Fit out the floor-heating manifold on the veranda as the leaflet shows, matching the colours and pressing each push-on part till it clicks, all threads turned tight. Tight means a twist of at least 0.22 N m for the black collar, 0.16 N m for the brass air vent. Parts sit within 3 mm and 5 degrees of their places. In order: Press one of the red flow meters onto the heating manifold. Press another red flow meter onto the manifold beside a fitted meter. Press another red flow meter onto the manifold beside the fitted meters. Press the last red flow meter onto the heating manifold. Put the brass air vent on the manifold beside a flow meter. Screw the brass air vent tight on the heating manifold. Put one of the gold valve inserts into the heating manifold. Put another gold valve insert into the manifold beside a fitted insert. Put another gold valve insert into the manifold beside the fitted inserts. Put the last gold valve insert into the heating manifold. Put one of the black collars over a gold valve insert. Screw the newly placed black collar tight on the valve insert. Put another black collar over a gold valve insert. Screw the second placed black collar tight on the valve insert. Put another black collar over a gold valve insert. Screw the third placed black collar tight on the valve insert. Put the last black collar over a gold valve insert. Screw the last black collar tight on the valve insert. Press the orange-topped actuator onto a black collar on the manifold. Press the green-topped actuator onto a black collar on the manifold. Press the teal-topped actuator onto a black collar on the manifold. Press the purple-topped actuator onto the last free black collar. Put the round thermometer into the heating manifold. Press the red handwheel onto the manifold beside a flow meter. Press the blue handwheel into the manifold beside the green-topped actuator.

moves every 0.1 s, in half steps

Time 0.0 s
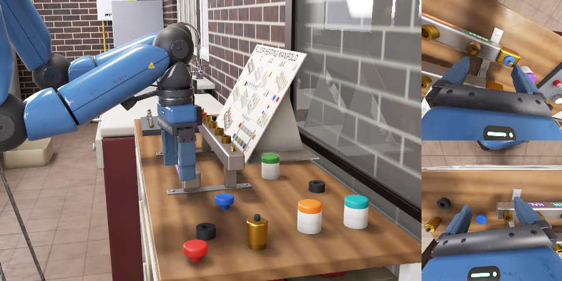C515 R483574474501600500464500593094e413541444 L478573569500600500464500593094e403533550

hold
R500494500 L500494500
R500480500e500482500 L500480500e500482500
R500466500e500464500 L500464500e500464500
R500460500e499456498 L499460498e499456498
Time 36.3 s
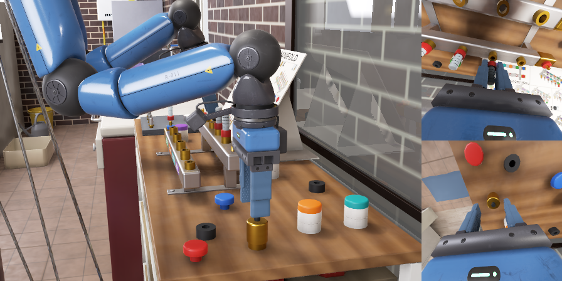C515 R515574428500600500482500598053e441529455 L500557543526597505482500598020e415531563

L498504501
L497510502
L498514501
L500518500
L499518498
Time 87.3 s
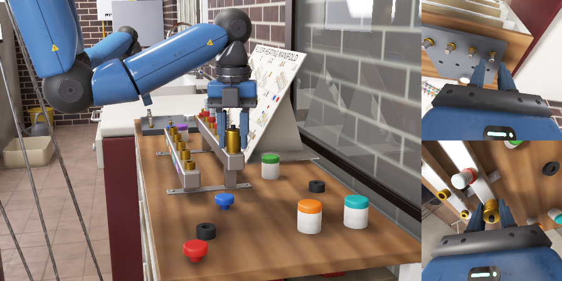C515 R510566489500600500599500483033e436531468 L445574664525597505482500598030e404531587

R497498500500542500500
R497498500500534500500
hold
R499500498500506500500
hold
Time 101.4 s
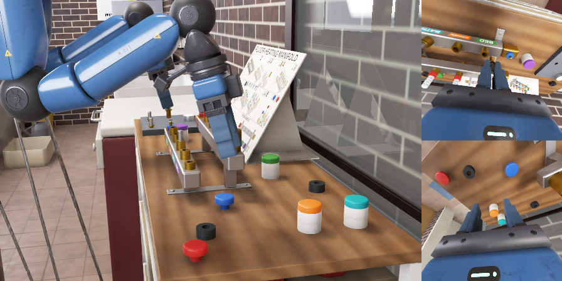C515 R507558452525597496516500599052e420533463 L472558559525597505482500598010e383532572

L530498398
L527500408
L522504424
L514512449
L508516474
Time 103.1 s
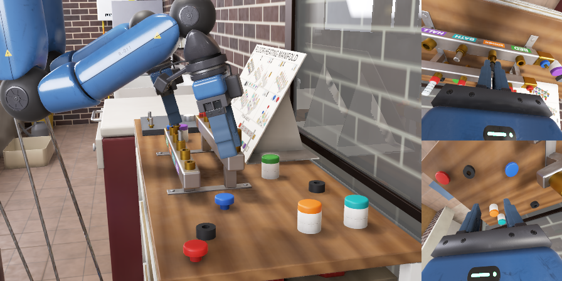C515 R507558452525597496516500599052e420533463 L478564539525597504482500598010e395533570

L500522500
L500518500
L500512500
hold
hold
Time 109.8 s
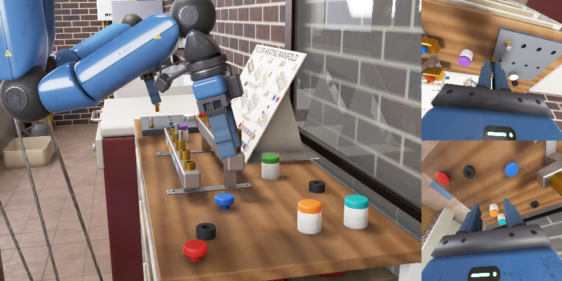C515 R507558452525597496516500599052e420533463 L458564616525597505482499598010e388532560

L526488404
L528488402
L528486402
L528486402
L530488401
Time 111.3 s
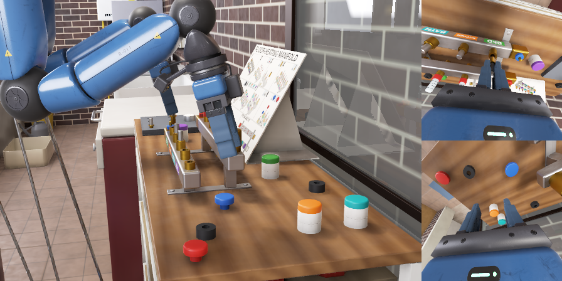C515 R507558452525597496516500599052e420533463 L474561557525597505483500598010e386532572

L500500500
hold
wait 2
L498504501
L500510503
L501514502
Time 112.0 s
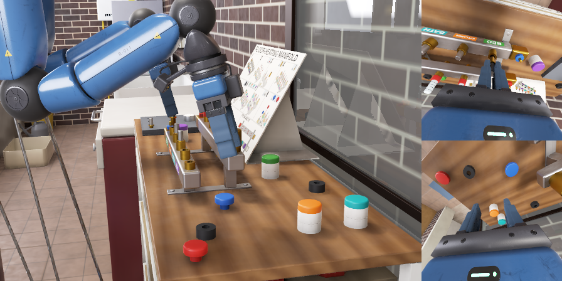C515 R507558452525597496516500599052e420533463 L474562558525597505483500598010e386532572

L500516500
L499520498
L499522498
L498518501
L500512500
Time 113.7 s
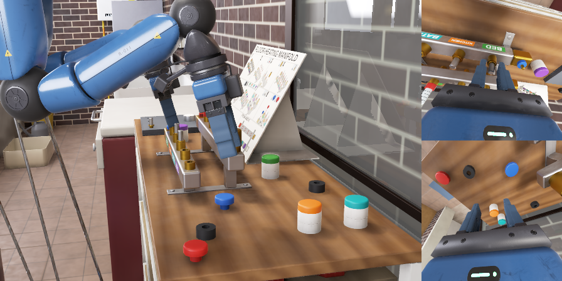C515 R507558452525597496516500599052e420533463 L474569557525597505483500598026e384532572

L496456501
L492452503500504500500
L489462511500508500500
L485478529500510500500
L481492550500514500500
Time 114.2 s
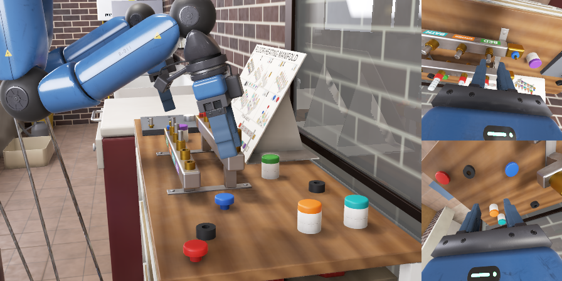C515 R507558452525597496516500599052e420533463 L472559561526597503488500599026e383532571

L478508573500520500500
L476520590500524500504
L474524596501524502500
L472524598501526502500
L472524598502526499500
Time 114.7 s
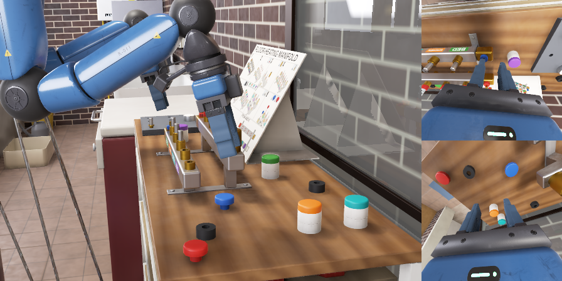C515 R507558452525597496516500599052e420533463 L465563584525597497510501600030e378530563

L472522598503526500500
L470520599503528500500
L470518602501528502500
L467516601501528502500
L466514597503528500500
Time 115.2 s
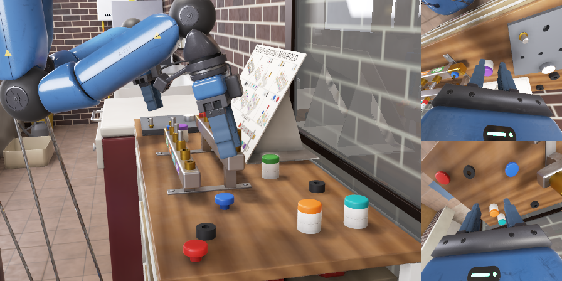C515 R507558452525597496516500599052e420533463 L457568611524597490535501594030e390532561

L469512585502524499500
L474514571500518500500
L483518546501512502500
L490518523501508502500
L496514508
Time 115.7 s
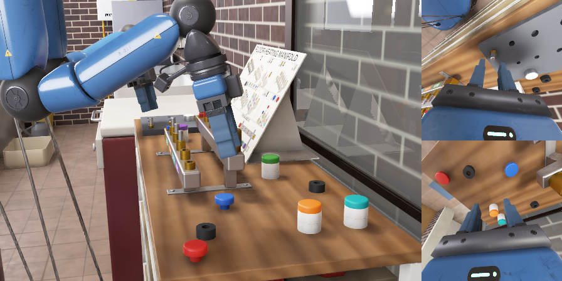C515 R507558452525597496516500599052e420533463 L451573627523596487550500587030e397533568

L500508503
hold
hold
L500500500
hold
hold
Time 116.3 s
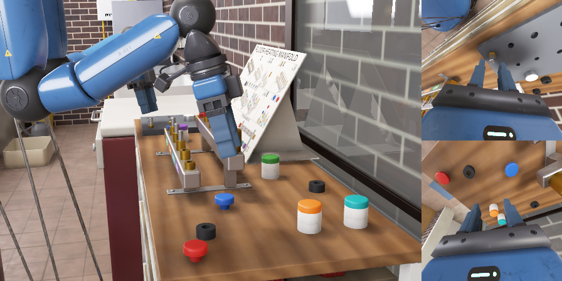C515 R507558452525597496516500599052e420533463 L451574627522597487550500587030e397533568

L500516500
L500532500
L500534500
L500528500502500499470
L500522500
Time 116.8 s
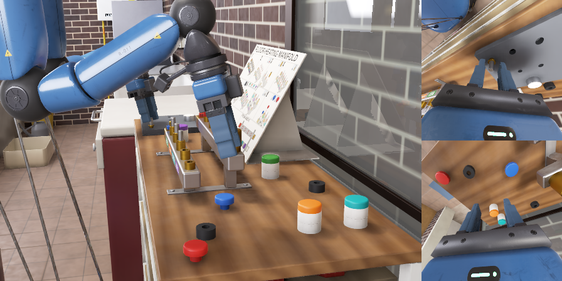C515 R507558452525597496516500599052e420533463 L451582627523597487550500587029e396533567

L500514500
hold
hold
hold
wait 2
L500480500
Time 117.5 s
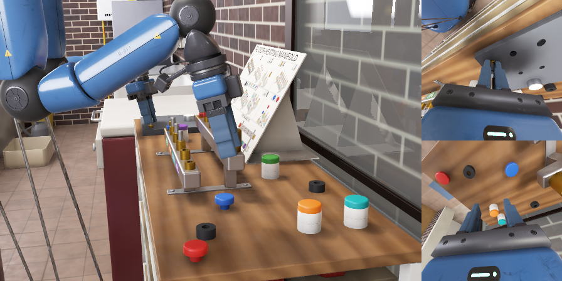C515 R507558452525597496516500599052e420533463 L451583627523597487550500587010e396533567

L500460497
L505456486
L508460471
L517462444498500501500
L523464419
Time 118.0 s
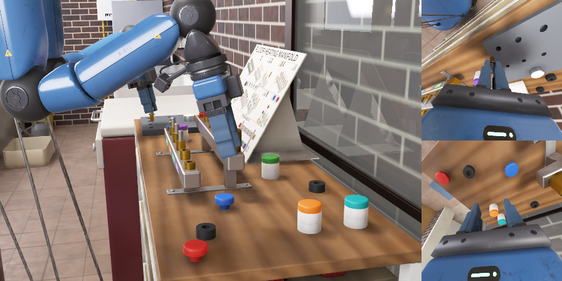C515 R507558452525597496516500599052e420533463 L453572621522597488550500587010e394533565

L525468405
L525470399
L526470396
L524470398
L524472398
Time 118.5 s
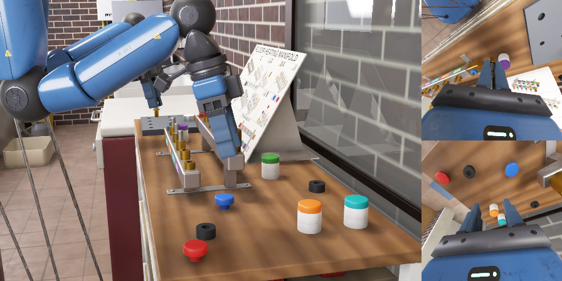C515 R507558452525597496516500599052e420533463 L460563593522597488550499587010e383531560

L524472398
L524472398
L523472396
L525472395
L525476395
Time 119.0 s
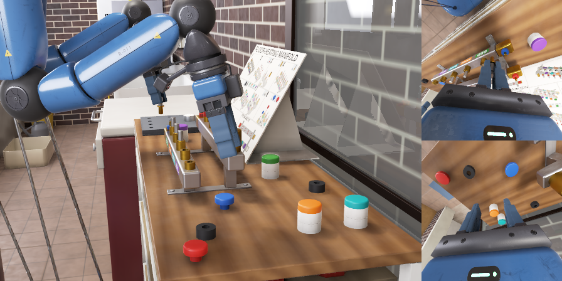C515 R507558452525597496516500599052e420533463 L466556565522597488550499587010e380531568

L527480395
L530484395
L533488393
L533492393
L533494393
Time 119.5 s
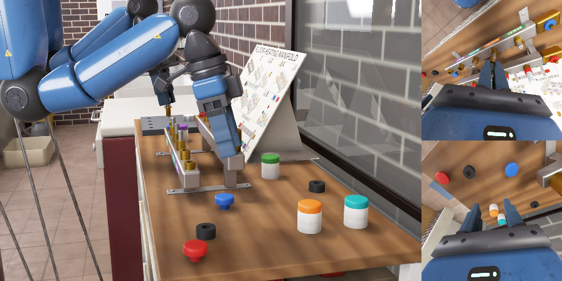C515 R507558452525597496516500599052e420533463 L474552537522597488550499587010e395533570

L533498393
L533506396
L531514400
L528524410
L525532422
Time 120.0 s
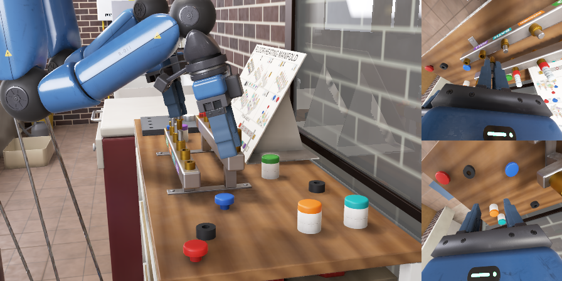C515 R507558452525597496516500599052e420533463 L482555510522597488550500587010e410531560

L518532448
L509526473
L503518490
L502510499
hold
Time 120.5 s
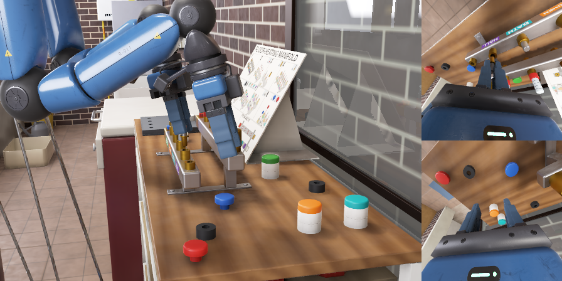C515 R507558452525597496516500599052e420533463 L484561502522597487550500587010e412531557

hold
hold
hold
hold
L500504500
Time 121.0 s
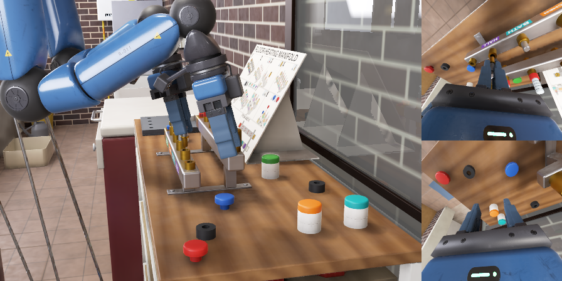C515 R507558452525597496516500599052e420533463 L484561502522597487550500587010e412531557

L500510500
L498514501
L498516501
L500518500
L500522500
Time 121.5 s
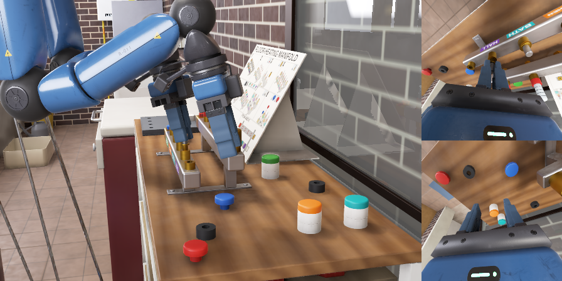C515 R507558452525597496516500599052e420533463 L484566502522597487550500587010e412531558

L500518500
L500512500
L500506500
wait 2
L500502500500500500516
hold
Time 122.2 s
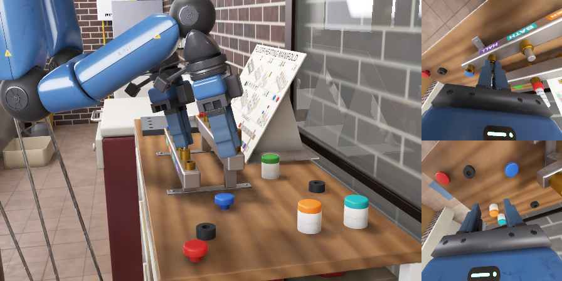C515 R507558452525597496516500599052e420533463 L484568502523597487550500587010e411531558

hold
hold
hold
hold
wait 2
L498478501
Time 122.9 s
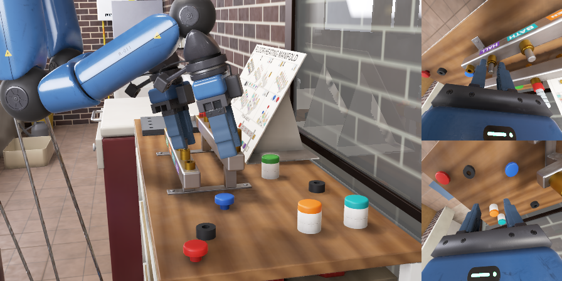C515 R507558452525597496516500599052e420533463 L484569502522597487550500587026e411531558

L496456505
L500452520499498498500
L503458540
L510460565499496496500
L516458586498494494500
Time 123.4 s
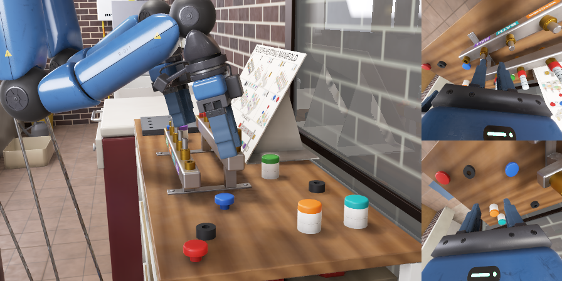C515 R507558452525597496516500599052e420533463 L485557511525596487548500588026e410531560

L519460596498494494500
L522464600498494494500
L523470601498492494500
L526476602498492494500
L529482602498494494500
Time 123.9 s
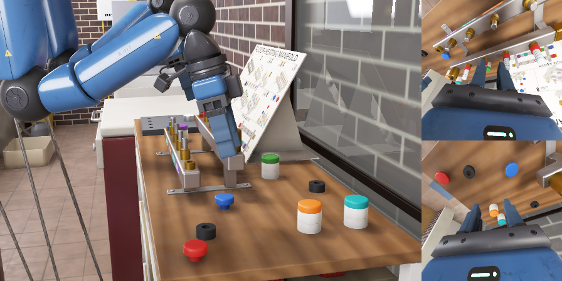C515 R507558452525597496516500599052e420533463 L491548538531594485542500591026e407532566

L527488603499494496526
L527494606499492496500
L527498606498492494500
L527500606499494493500
R502500503 L525502604499494493500
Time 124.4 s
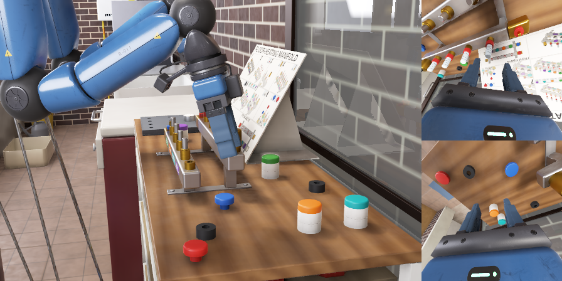C515 R507558452525597496516500599052e420533463 L499546567536592485537500593052e409532570

R517508515500496503500 L524506606498494494500
R536516530501492504500 L522508607498494494500
R557526547502488509500 L521510605501494494500
R571532559501486512500 L519512606501492494500
R575534564500484513500 L518514605499494493500
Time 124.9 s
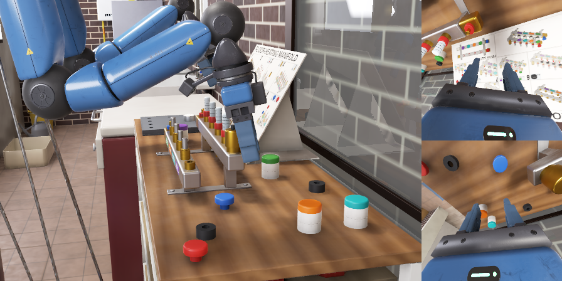C515 R519563461519598498508500600052e432532463 L505548596542589486532500595052e414531576

R576534565501482512500 L515516607498494494500
R573534565501482512500 L512516607499494496500
R573534565500484513500 L508518605501494494500
R575534564500484513500 L507522603501494494500
R575534561500484510500 L504526603499496496500
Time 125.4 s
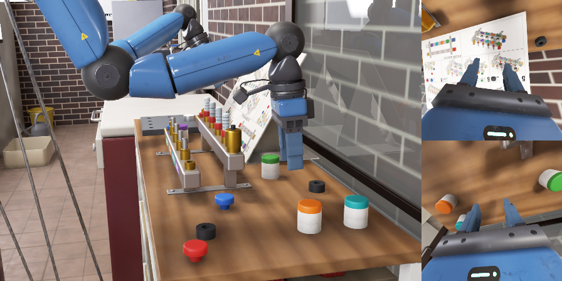C515 R540573479507600500492500600052e457523468 L508554625548587486527500596052e420528587

R569534556500486510500 L503530602499496496500
R558534549499488508500 L501534603501494494500
R536530530501492504500 L502536597501496494500
R517526515501496502500 L503538586499496496500
R504516505500498500500 L513540566500494497500
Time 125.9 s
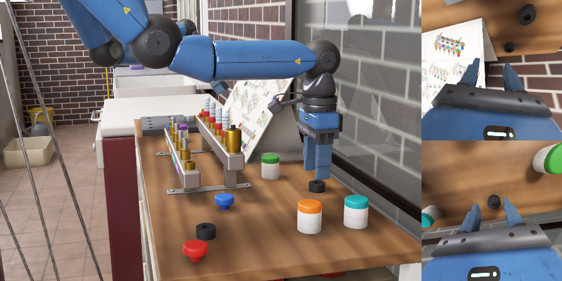C515 R553582490500600500483500598052e475511474 L509564652552584487524501597052e426522601

R501508502 L526542546500494497500
L543554530501494494500
L556564520501492494500
L554558511500492497500
L544544504500494497500
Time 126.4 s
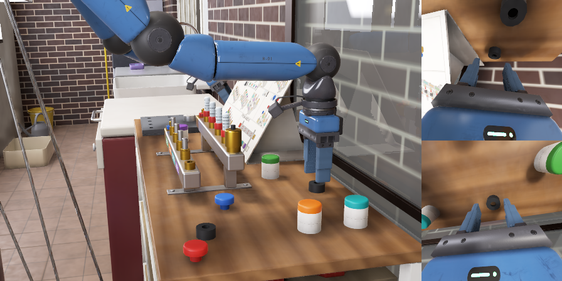C515 R553583490500600500482500598052e475511475 L519577661556582489519500598052e435514609

R499500498 L523524500
hold
L500498497
hold
hold
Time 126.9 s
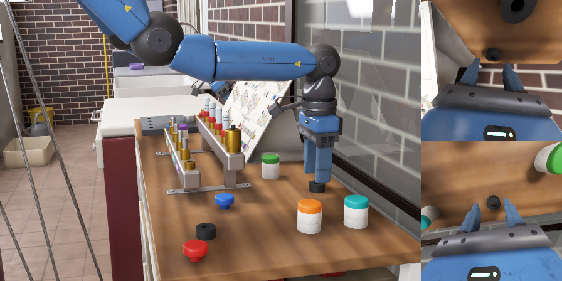C515 R553583490500600500482500598052e475511475 L523581661557582490517500599052e437512611

hold
R501506504
R499510506
R498512504
R498514501
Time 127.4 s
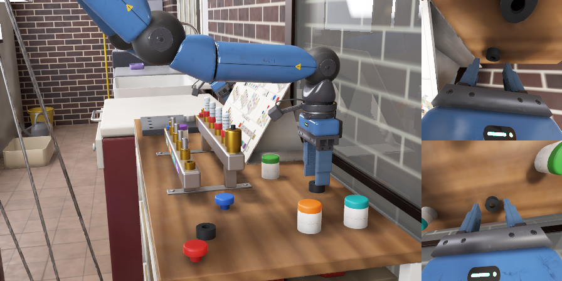C515 R553585491500600500482500598052e476510475 L524582661557582490517500599052e437512611

R500516500
R500518500500500500460
R500516500500500500460
R500512500500500500460
hold
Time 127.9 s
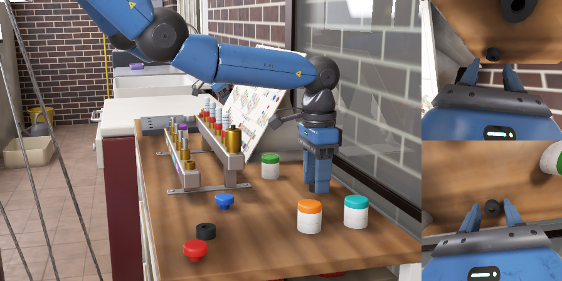C515 R553590491500600500482500598050e477509475 L524582661557582490517500599052e437512611

R499500498500500500460
R499500498500500500465
hold
hold
hold
